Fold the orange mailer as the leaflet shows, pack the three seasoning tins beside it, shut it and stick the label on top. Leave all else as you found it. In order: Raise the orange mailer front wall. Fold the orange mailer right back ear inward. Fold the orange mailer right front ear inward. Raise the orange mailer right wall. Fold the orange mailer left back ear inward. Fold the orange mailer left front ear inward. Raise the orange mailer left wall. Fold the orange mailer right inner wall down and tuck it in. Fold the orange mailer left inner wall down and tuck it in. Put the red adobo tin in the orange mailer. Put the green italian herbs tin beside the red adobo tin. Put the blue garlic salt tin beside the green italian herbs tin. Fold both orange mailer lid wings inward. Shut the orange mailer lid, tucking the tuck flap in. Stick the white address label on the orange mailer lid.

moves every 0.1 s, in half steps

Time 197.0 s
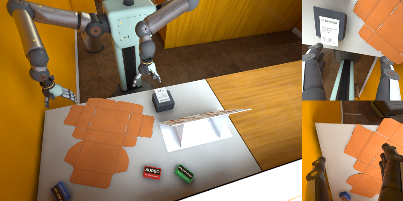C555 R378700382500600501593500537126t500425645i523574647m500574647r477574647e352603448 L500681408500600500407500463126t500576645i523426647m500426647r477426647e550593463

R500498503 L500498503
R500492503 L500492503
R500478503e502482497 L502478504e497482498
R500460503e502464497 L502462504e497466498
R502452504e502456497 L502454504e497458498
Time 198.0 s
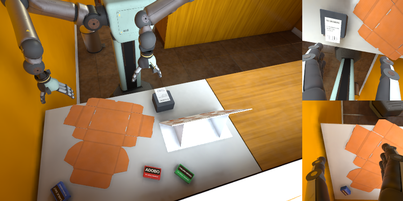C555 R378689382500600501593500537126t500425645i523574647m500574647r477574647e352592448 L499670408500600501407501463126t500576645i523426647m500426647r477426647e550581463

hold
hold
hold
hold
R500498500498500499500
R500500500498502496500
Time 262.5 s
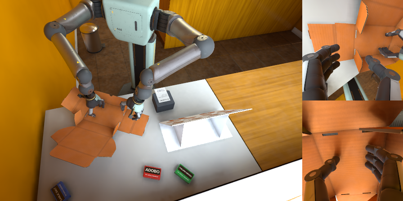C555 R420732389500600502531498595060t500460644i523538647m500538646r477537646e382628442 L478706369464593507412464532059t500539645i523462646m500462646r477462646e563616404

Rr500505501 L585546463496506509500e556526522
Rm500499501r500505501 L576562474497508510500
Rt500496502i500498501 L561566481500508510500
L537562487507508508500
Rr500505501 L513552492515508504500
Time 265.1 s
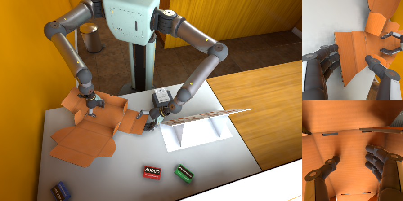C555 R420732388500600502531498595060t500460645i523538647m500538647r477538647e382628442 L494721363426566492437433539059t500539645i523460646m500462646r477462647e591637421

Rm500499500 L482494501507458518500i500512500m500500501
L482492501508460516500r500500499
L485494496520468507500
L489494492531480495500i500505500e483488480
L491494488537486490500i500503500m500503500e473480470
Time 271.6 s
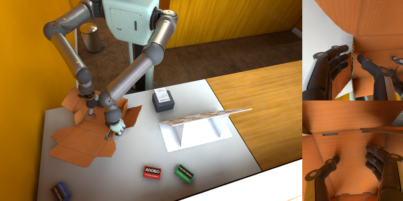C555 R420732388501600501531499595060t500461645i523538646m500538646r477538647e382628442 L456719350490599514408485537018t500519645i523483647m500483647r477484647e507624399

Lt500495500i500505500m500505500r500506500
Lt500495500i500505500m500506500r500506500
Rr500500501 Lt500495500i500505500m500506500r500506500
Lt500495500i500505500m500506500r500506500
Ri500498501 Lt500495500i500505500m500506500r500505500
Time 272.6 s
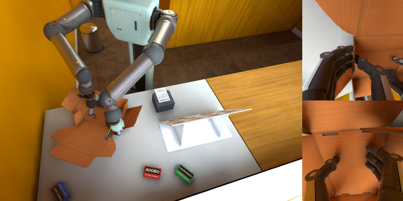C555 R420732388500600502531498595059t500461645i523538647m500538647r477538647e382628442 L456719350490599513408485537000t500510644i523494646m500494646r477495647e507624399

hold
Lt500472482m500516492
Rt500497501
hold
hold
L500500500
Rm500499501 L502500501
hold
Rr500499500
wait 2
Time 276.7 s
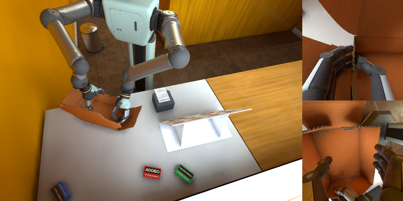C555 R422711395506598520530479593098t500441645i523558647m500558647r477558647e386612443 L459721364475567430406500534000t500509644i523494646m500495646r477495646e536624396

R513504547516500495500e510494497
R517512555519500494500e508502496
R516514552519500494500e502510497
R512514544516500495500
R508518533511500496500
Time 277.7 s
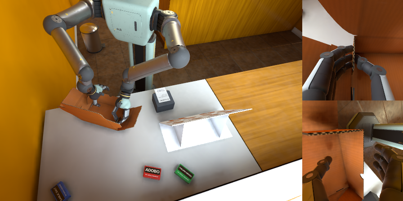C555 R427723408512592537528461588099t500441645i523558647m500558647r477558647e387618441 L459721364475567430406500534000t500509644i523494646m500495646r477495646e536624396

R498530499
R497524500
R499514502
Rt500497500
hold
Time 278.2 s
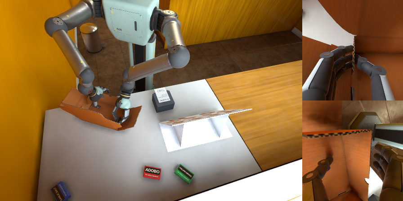C555 R426726408511593535528463589096t500444645i523558647m500558647r477558647e387621441 L459721365475567430406500534000t500509644i523494646m500495646r477495646e536624396

Rt500495500
Rt500494499i500491500m500492500r500492500
Ri500481501m500481501r500481501
Rm500483502r500483502
Ri500481499m500481499r500481499
Ri500481498m500481498r500481498
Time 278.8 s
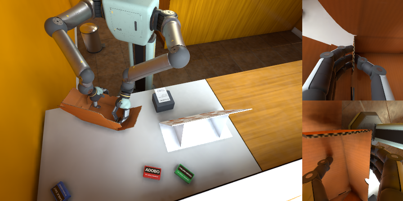C555 R426726408511593535528463589077t500444645i523539648m500539648r477539648e387621441 L459721365475567430406500534000t500509644i523494646m500495646r477495646e536624396

Ri500482497m500482497r500482497
Ri500484497m500484497r500484497
Ri500485497m500485497r500485497
Ri500487497m500486497r500485496
Ri500487498m500487498r500486496
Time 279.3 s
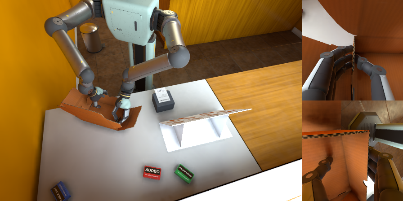C555 R426726408511593535528463589052t500444645i523514643m500514644r477514643e387621441 L459721365475567430406500534000t500509644i523494646m500495646r477495646e536624396

Ri500488497m500488497r500486496
Ri500488497m500488496r500487496
Ri500489496m500487495r500488496
Ri500488495m500487494r500488496
Ri500488494m500488494r500489496 L499502502499500502500
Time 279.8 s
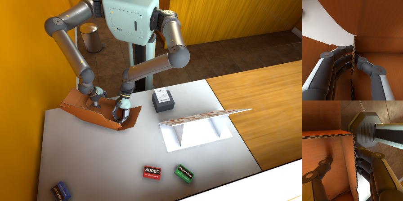C555 R426726408511593535528463588037t500443645i523498639m500498639r477499639e387621441 L459721365475567430406500534000t500509644i523494646m500494646r477495646e536624396

Ri500488494m500488494r500489496 L499504502496500502500
Ri500491495m500491495 L500504503493500502500
L499504504493500502500
L498504503493500502500
L496504502493500502500
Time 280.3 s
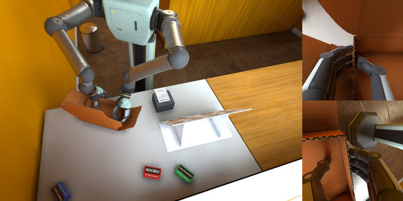C555 R427726408511593535528464589035t500439644i523492637m500492637r477492638e387621441 L459722365474563426406500533000t500509644i523494646m500494646r477495646e535626396

L498506503493500502500
L498506503493500502500
L499506504492500504500
L499506504492502504500
L499508504490502503500
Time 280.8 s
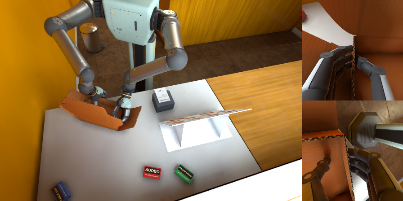C555 R427726408511593535528464589035t500439644i523491637m500492637r477492638e387621441 L459723366472556422406500533000t500509644i523494646m500494646r477495646e534628396

L499508504490500503500
hold
L497504500499500502500
hold
hold
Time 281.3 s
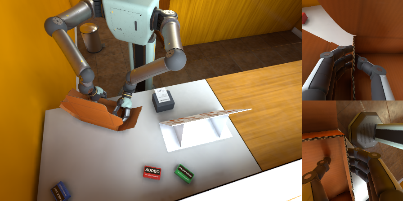C555 R427726408511593535528464589035t500439644i523491637m500492637r477492637e387621441 L459723366472553420406500533000t500509644i523494646m500494646r477495646e533629396

L499504502496500502500
L498506503493500502500
L498506503
L498506503494500501500
hold
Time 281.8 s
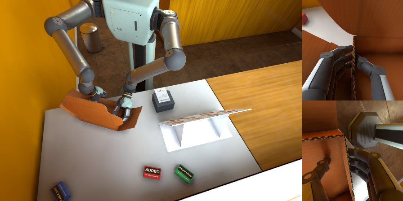C555 R427726408511593535528464589035t500439644i523491637m500492637r477492638e387621441 L460723366471551419406500534000t500509644i523494646m500494646r477495646e532628396

hold
R492492491507498498500i500505502m500505502r500505501
R486472485504498498500i500502501m500502501r500502501
R492448491492498501500i500501500m500501500r500499500
R498432503477498508500r500498499
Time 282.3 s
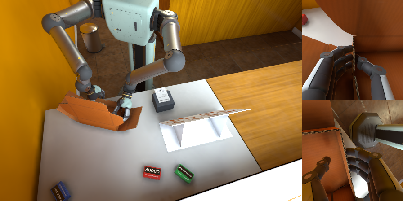C555 R425719406510595531527468591038t500438644i523493637m500494637r477494639e386617442 L459723366471550418406500533000t500509644i523493646m500495646r477496646e532629396

R496430509471496509500t500499500r500499499
R488436509470492507500i500501500m500501500r500500499
R471448506466482505500t500501500i500510504m500510504r500510503
R454454501463470503500t500505500i500519507m500519507r500518506 Li500515493r500517492
R443456500460462503500t500507501i500523508m500523508r500522507e436458567
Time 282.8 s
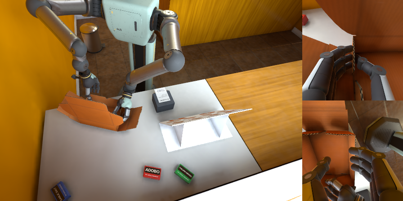C555 R417704406503600500511500599048t500440644i523505642m500505642r477505642e371603455 L459723366471549418406500533000t500509644i523493646m500494646r477495646e531629396

R436458500460456503500t500508501i500522506m500522506r500521505e430464578
R430464500460452503500t500507500i500519503m500519503r500518503
R429472502460450503500i500516502m500516502r500516502
R426476502459448505500t500505500i500512501m500512501r500513501
R424480506461446506500
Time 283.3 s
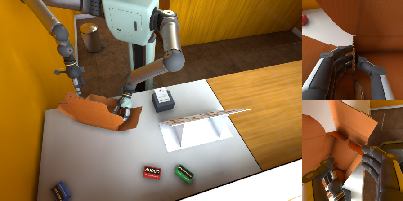C555 R398696405509593465466536587065t500448645i523530647m500531647r477530647e349600480 L459723366472549418406501533000t500509644i523493646m500494646r477495646e531629396

R424486506462446504500t500504500i500504500e420566622
R421494506464446505500t500504500
R416512510465450507500t500504500e448586621
R412532512465452507500e464588613
R415552514471460506500t500503500e480576587
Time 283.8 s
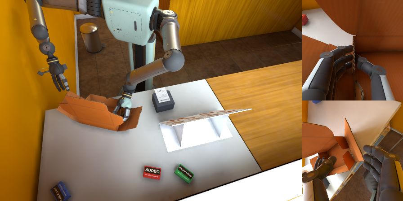C555 R375699407527579444432556547062t500453645i523533647m500533647r477533647e332620513 L459723366472549418406501533000t500509644i523493646m500494646r477495646e531629396

R421566516476470505500t500503500e490562564
R425572517479474505500t500504500
R431566516481476506500t500504500
R457540511486486505500t500504500
R486514505
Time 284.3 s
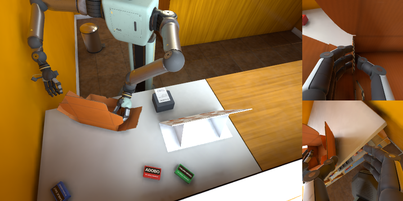C555 R359714410535571439423559523058t500457645i523533647m500533647r477533647e331631524 L459723366472549418406501533000t500509644i523493646m500494646r477495646e532630396

Rt500503500
Rt500503500
Rt500504500
Rt500504500
R504496501t500504500
R504496501500498500500t500504500
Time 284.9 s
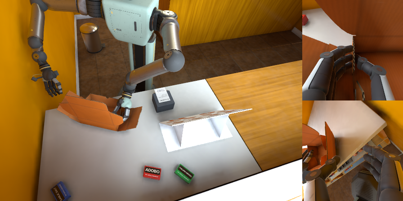C555 R359714410535571439423559524053t500462645i523533647m500533647r477533647e331631524 L459723366472549418406501533000t500509644i523493646m500494646r477495646e532630396

R504496501
hold
hold
Rt500501500
R518480493506506499500t500497500i500504500m500504500r500504500 L502500501506500499500
R547450480514514498500t500493500i500508500m500508500r500508500 L500496497511500498500
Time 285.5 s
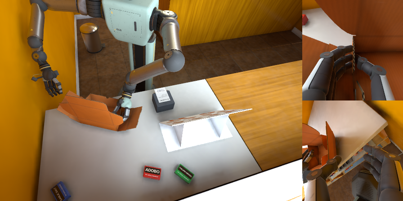C555 R361713409535571439423559525051t500464645i523533647m500534647r477533647e331631524 L459723366472551418406501533000t500509644i523493646m500494646r477495646e532630396

R569426471520520497500t500490500i500511500m500510500r500511500 L499492494517498497500
R575420469522522497500t500488500i500512500m500511500r500512500 L500490493518498496500
R579430471526528495500t500488500i500512500m500512500r500512500 L500490493518498496500
R585450479532538494500t500488500i500511500m500512500r500512500 L500490493518500496500
R590470487536548495500t500488500i500511500m500512500r500511500e535434382 L501492496514500498500
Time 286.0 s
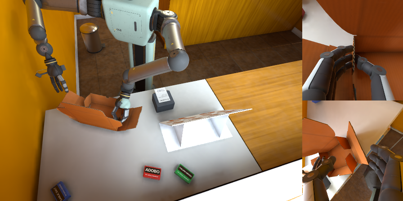C555 R380695402524583450436553556082t500449645i523550647m500550647r477550647e334619506 L458722364475564427405499532000t500509644i523494646m500494646r477495647e537629396

R588492493540554497500t500491500 Le507498500
R584508500538556499500
R583516502538556499500 L502498501500500500500
R578520503540556497500
R575524506542554497500
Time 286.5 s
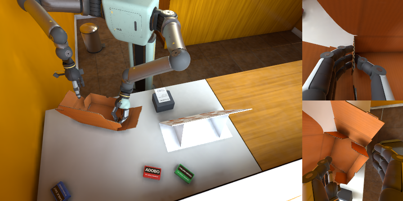C555 R402698402506597475476525594098t500441645i523557647m500558647r477557647e350607473 L459721364475566429405499532000t500509644i523494646m500495646r477495647e537628396

R573530509544550498500
R570534512546546499500e599496407
R562536514544538501500e601492421
R552534511540532500500e590504435
R536538505537524497500e575524446
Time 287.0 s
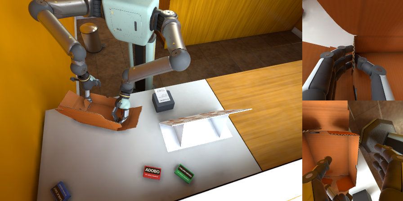C555 R419707405504599515516485598099t500441645i523557647m500558647r477557647e375607450 L459721364475566429405499532000t500509644i523494646m500495646r477495647e537628396

R518542499535514496500e571536451
R506546495529506494500e572534456 L499500502
R502550494522502494500e563536465
R499552494512500497500
R498550496506500499500
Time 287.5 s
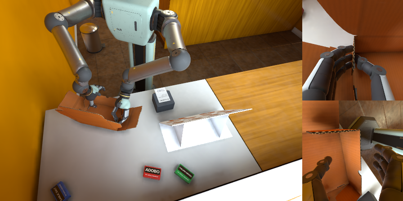C555 R422720404509592538521461590099t500441645i523557647m500558647r477557647e391616440 L459721364475566429405499532000t500509644i523494646m500495646r477495647e538628396

R498540499
R497532500 L498500503500498500500
R499520502 L496500502500496500500
R504510505498502499500 L495500504500496500500
R506508509501504498500t500497500 L495500504498496499500
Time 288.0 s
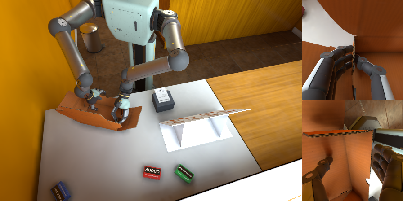C555 R422726403509593537522462590097t500443645i523557647m500558647r477557647e392621439 L458721364477566429405499530000t500509644i523494646m500494646r477495647e536629396

R507508510503504500500
R509508514504504498500t500496500 L496498502500496500500
R509508514504504498500 L496498502500496500500
R508508513504502498500 L493498502
R507508510
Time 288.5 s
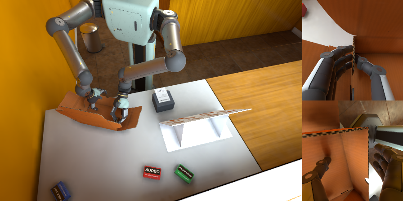C555 R423726404510593535527463589101t500439645i523557647m500558647r477557647e389621440 L458721364480566428404500527000t500509644i523494646m500494646r477495646e532630396

L498500503500500500500t500473483i500515492
hold
Rt500501501
Ri500488500m500489500r500488500
R504508508505498496500i500481501m500481501r500481501
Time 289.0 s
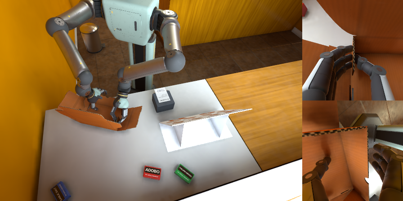C555 R423726404510593535527464589096t500439645i523552647m500552647r477552647e389621440 L458721364480566428404500526000t500509644i523493646m500494646r477495646e532630396

Ri500481501m500481501r500482501
Ri500482499m500481499r500482499
Ri500483498m500482498r500483498
Ri500484498m500484498r500484498
Ri500487499m500486499r500487499
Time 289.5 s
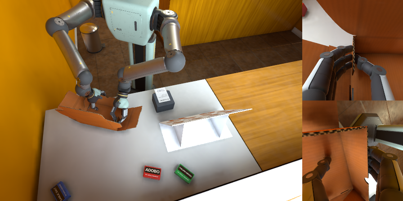C555 R423726404510593535527463589067t500439645i523525646m500525646r477525646e389621440 L458721364480566428404500526000t500509644i523493646m500494646r477495646e532630396

Ri500488499m500487499r500488499
Ri500488499m500487498r500488499
Ri500488498m500487497r500488498
Ri500488497m500487497r500488498
Ri500488497m500487496r500488497
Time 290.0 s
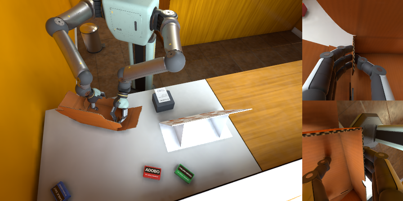C555 R423726405510593535527463589050t500439645i523507643m500507644r477509644e389621440 L458721364480566428404500526000t500509644i523493646m500494646r477495646e532630396

Rm500487496r500488497
Rm500487495r500487496
Rm500487494r500487494 L499500504497498500500
L498502506494496501500
L498502506493494502500
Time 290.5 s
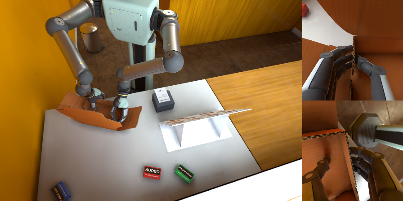C555 R423726405510593535527463589040t500438645i523501642m500496640r477497641e389621440 L458721365482564426403501524000t500509644i523494646m500494646r477495646e530631396

R502508504m500507502r500505501 L498502506493494502500
R500508503m500512503r500508502 L498502506492496501500
Rr500511502 L500504507490498503500
L500504507490500503500
Rm500498500r500501500 L501504506490500503500
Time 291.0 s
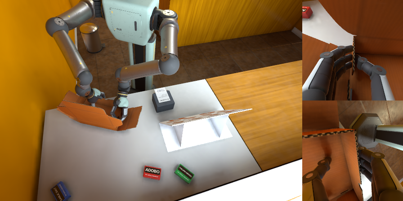C555 R423726404510593535527463589049t500440645i523502642m500507643r477508643e389621440 L457722366482558421402500522000t500509644i523494646m500494646r477495646e526635396

R501508506i500499499m500495499r500495499 L501504506490500503500
L502504507490500503500
L501502506
L500502503497500500500
Rm500496499r500494499 L499500502
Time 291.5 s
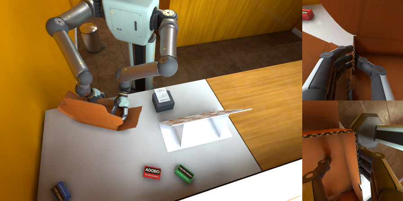C555 R423726404511593535527463589045t500440645i523502642m500503642r477504643e389621440 L458723366482554418402500522000t500509644i523494646m500495646r477495646e525638396

Ri500498499m500494498r500491497
Rm500493497r500489496
Rm500493497r500488495 L499502504493500502500
Ri500500501m500495497r500490495 L501504506490498503500
Rm500498498r500492495 L501504506
